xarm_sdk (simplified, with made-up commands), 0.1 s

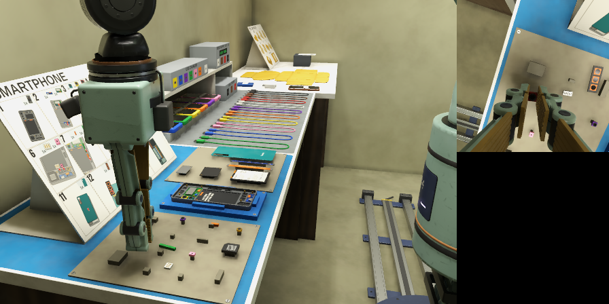R 642 506 855, 0 0 -100, 20 -98 0, 13. Camera 363 976 1181, 26 -90 -35, -96 -27 -1
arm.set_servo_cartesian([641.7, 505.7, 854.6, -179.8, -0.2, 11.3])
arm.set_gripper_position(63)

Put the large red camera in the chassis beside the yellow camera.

arm.set_servo_cartesian([648.1, 457.5, 861.6, -179.9, 0.3, 8.8])
arm.set_gripper_position(53)
